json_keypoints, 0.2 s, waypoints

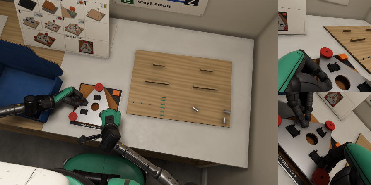R 324 -82 52, 0 1 -100, 97 24 0, 30, tips 13 22 124, 24 67 125, 6 68 125, -10 42 56, -22 42 51. L 400 38 43, -19 -77 -61, -97 24 0, 0, tips 18 -44 124, 17 -51 126, 6 -45 63, -10 -43 57, -22 -42 51. Base. Camera 124 -239 1146, 30 4 -95, 12 -99 0
{"right": {"points": [324.0, -83.4, 171.8, 299.5, -88.4, 51.8, 348.3, -76.4, 51.8], "thumb": [13.1, 22.2, 124.0], "index": [23.8, 67.3, 125.5], "middle": [6.0, 67.5, 125.2], "ring": [-9.7, 42.3, 55.9], "little": [-22.0, 41.8, 50.6]}, "left": {"points": [422.6, 130.1, 116.1, 389.8, 40.5, 42.5, 409.2, 35.6, 42.5], "thumb": [17.6, -43.8, 123.9], "index": [17.1, -51.4, 125.6], "middle": [6.3, -44.9, 63.4], "ring": [-9.7, -43.0, 56.8], "little": [-22.2, -41.6, 51.0]}, "base": [0.0, 0.0, 0.000]}

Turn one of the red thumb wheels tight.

{"right": {"points": [323.0, -81.8, 170.4, 306.1, -77.4, 50.4, 340.2, -86.5, 50.5], "thumb": [17.8, 35.3, 121.7], "index": [22.7, 58.0, 123.4], "middle": [6.2, 59.8, 122.9], "ring": [-10.7, 43.3, 56.0], "little": [-21.7, 41.8, 50.6]}, "left": {"points": [422.2, 129.7, 106.9, 389.4, 41.0, 32.3, 408.8, 36.2, 32.2], "thumb": [20.4, -80.6, 102.3], "index": [25.0, -13.1, 101.1], "middle": [6.3, -44.9, 63.5], "ring": [-9.9, -42.8, 56.5], "little": [-21.9, -41.3, 51.1]}, "base": [-0.1, -0.2, 0.000]}
